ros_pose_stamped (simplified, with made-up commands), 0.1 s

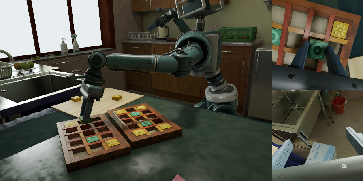R 401 -317 351, 84 16 -51, 12 -99 -11, 110. L 398 710 79, 24 22 -94, 68 -73 0, 36. Base. Camera -9 1340 391, 30 -91 -30, -95 -30 -4
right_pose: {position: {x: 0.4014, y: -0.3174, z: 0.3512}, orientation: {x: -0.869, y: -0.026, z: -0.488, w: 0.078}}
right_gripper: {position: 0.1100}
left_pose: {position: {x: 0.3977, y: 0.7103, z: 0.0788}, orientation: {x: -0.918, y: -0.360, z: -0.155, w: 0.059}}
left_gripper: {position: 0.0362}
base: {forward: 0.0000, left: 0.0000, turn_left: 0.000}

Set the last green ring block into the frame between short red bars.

right_pose: {position: {x: 0.4014, y: -0.3175, z: 0.3512}, orientation: {x: -0.869, y: -0.026, z: -0.488, w: 0.078}}
left_pose: {position: {x: 0.3975, y: 0.7165, z: 0.0708}, orientation: {x: -0.919, y: -0.356, z: -0.155, w: 0.058}}
left_gripper: {position: 0.0004}
base: {forward: -0.0001, left: -0.0001, turn_left: 0.000}
